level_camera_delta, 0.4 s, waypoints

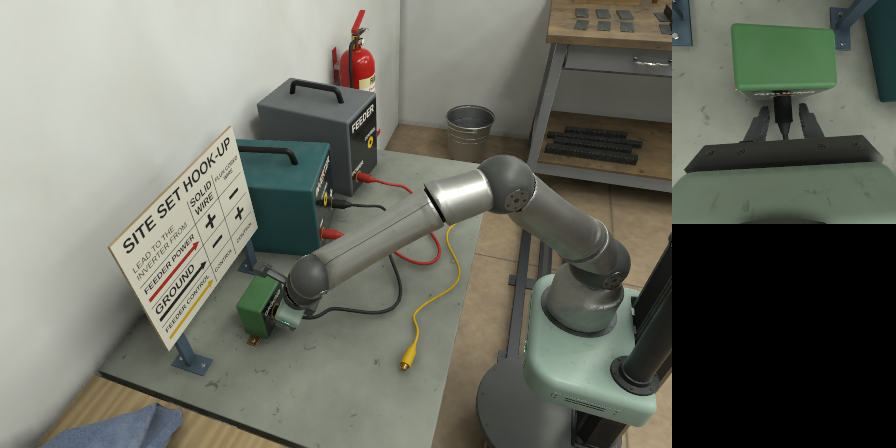R -169 807 616, -37 87 33, 34 -21 92, 42. Base. Camera 857, -5 67 74, 100 7 0

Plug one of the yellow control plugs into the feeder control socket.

R537464500500500500496 B500500500
